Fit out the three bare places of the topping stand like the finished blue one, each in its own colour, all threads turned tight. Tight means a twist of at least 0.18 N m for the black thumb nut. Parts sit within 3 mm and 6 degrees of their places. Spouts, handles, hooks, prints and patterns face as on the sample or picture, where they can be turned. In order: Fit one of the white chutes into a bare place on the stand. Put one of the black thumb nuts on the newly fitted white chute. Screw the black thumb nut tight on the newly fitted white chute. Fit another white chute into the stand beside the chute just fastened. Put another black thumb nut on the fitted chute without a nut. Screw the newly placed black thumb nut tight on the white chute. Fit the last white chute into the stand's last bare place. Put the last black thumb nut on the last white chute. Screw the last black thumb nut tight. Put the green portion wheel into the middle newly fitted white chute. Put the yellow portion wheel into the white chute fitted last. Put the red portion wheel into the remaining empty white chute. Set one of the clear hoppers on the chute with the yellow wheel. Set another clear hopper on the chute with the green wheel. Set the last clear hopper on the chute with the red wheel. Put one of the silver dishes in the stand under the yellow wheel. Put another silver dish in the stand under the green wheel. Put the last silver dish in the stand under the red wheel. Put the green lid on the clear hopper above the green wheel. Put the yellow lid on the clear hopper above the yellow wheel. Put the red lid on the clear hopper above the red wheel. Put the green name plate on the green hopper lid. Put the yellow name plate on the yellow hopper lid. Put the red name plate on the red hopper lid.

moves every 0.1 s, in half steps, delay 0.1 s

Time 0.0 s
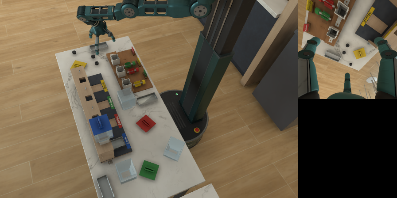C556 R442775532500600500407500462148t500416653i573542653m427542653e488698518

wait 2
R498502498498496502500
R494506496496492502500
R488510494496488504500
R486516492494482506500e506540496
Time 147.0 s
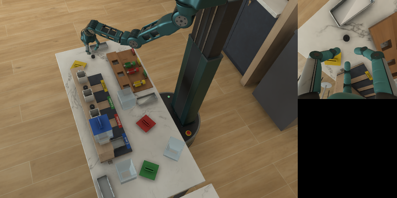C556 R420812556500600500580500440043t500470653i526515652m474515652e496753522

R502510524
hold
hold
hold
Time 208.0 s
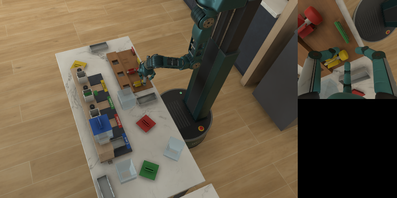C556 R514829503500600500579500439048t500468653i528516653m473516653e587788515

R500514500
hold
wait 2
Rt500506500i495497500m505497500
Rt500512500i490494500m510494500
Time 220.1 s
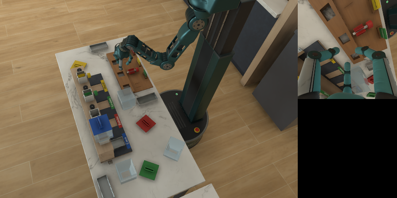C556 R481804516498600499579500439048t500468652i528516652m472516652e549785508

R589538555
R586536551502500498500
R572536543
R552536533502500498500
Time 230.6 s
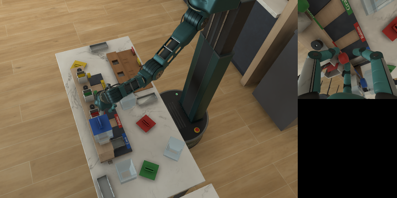C556 R457796421497600499578502437045t500468652i524514652m472516652e520745457

Ri502501501
hold
hold
R500482500t500494500i506503500m495503500
R500466500t500488500i510506500m490505500
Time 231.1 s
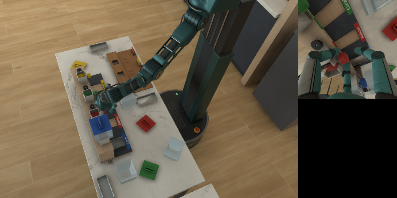C556 R458795421497600499578502437048t500468652i527516653m472516652e520745457

R502456502500498500500t500484500i514508500m486508500
R506458508500494500500t500482500i516509500m485509500
R516468524500488498500t500482500i517510500m484509500
R530484544502482498500t500482500i517510500m484510500
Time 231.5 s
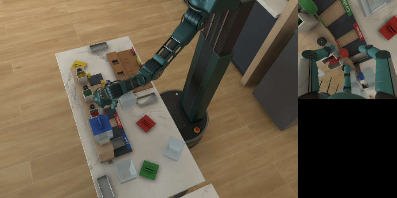C556 R459786423497600499580502441088t500447653i545526653m455526652e520747458

R545502566502474498500t500484500i515509500m485509500
R557514581502468498500
R561520587500464498500
R561522587500464498500
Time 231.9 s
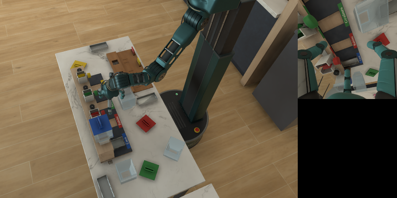C556 R470788439498600499592501460120t500431653i559534653m441534653e529766470

R559522583502466498500
R553522577502468498500
R543524562500472496500
R534526546500480496500
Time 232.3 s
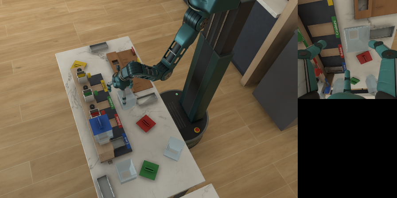C556 R481793454499600499598501480121t500431653i560534653m441534653e540778484

R518528526502488498500
R506528510502494500500
R502518500
R500506498
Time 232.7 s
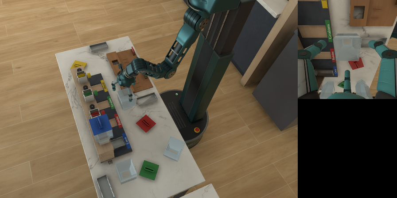C556 R484798459500600500599500489121t500431653i560534653m441534653e544781488

hold
hold
R500520500
R498540498498498500500
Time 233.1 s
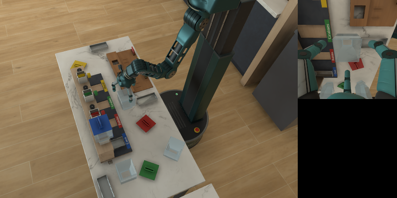C556 R484801459500600500599500489121t500431653i560534653m441534653e545781488

R500550498
R500546500
R500538500
R500526500
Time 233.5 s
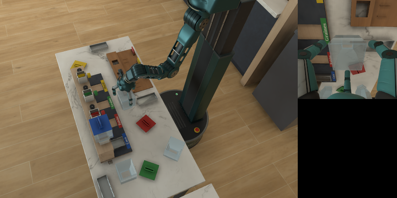C556 R484810458500600499599500489121t500431653i560534653m441534653e548783491

R500514500
hold
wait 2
Rt500506500i497498500m504498500
hold
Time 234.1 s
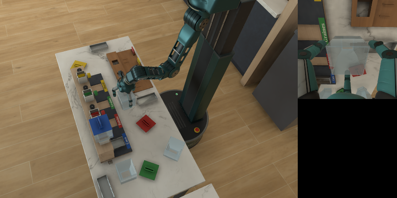C556 R484811458500600499599500489117t500434653i558534653m442533652e549783492

Rm504498500
Ri497498500m504497500
Ri497498500m504497500
Rt500501500m504497500
Rt500502500i497498500m504497500
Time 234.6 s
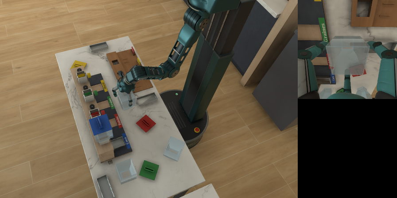C556 R484811458500600499599500489109t500437653i555532653m447531652e549783492

Rt500503500i497498500m504497500
Rt500503500i497498500m504497500
Rt500503500i497498500m504497500
Rt500503500i497498500m504497500
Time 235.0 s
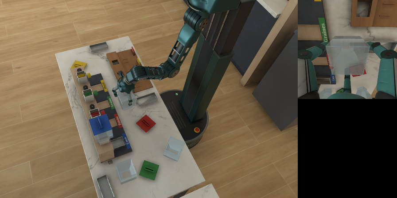C556 R484811458500600499599500489100t500440653i552530653m452528652e549783492

Rt500503500i497498500m504497500
Rt500503500i496498500m504497500
Rt500499500i501500500m504497500
Rt500505500i493496500m507496500
Rt500512500i485491499m514492498
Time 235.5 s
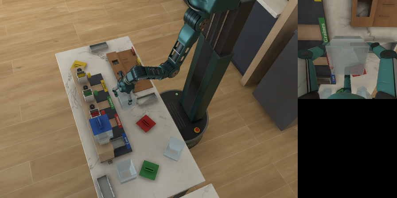C556 R484811458500600499599500489096t500442653i551529653m456526652e549783492

Rt500518499i478487497m520489496
hold
Rt500516498
Ri480488497
Ri480488497
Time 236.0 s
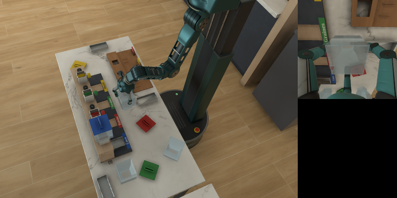C556 R484811458500600499599500489090t500444652i549528653m458524652e549783492

Ri480487497
hold
R498488500
R496468500
R482446506i480487497
R462430514i480487497
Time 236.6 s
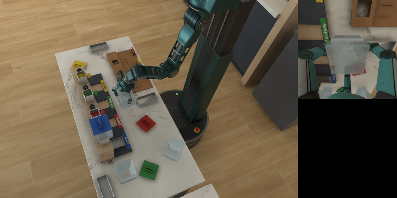C556 R482805459500600499599500489090t500444652i549528653m458524652e546782490

R440420519500502500500i480487497
R428420523i480487497
R424422525i480487497
R422422527i480486497
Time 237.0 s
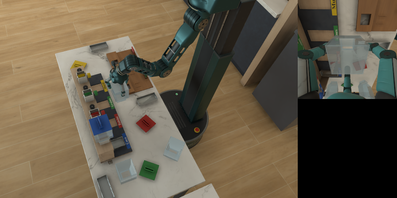C556 R470791463500600499599500489090t500444652i549528653m458524652e530773486

R422422527i480486497
R422424527i481486497
R420426527500500502500i481486497
R418428527i481486497
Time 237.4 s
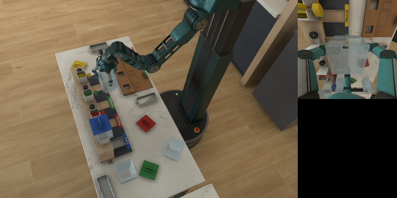C556 R451773469500600499599500488090t500444652i549528653m458524652e513760485

R416432527i481486497
R414434529500502502500i481486497
R414442529i481486497
R414452527i481486497
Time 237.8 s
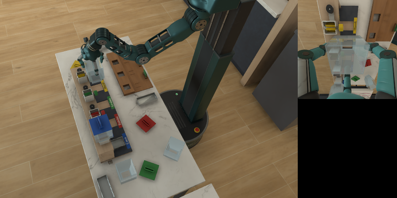C556 R433759475500600500599500488090t500444652i549528653m458524652e500743488

R424470525i481485497
R436490521i481485497
R454512514i481485497
R474528508i481485497
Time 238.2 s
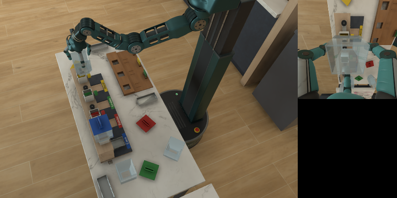C556 R420756480500600500599500488090t500444652i549528653m458524652e493730491

R488534502i481485497
R496530500i481485497
R500518500i481485497
R502508500i481485497
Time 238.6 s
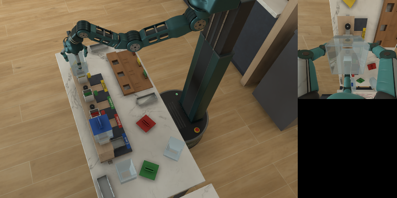C556 R417762480500600499599500488090t500444652i549528653m458524652e494732492

Ri482485497
Ri482484497
Ri482484497
R500500500i482484497
R502504500i482484497
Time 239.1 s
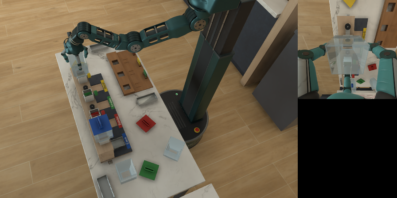C556 R417763480499600499599501488090t500444652i549528653m458524652e494732492

R502508500i482484497
Ri482484497
Ri482484497
Ri482484497m517490496
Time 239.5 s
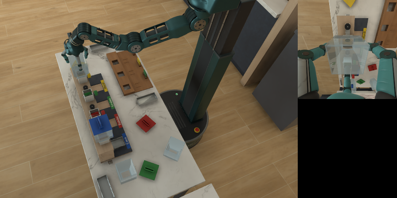C556 R417764480499600499599501488090t500444652i549528653m458524652e494733492

Ri482484497
Ri482484497
Ri482483497
R502500500i482483497
R502502500500500498500i482483497
R502506500i482483497
R500508500i482483497
R500510500i482483497
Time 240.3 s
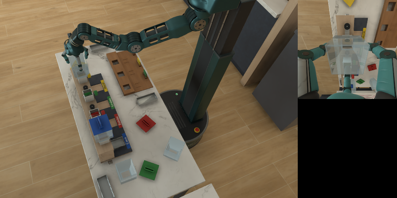C556 R418765480500600499599500488090t500444652i549528653m458524652e494733492

R500512500i482483497m516490497
R502510500i482483497
Ri482483497
Ri482483497
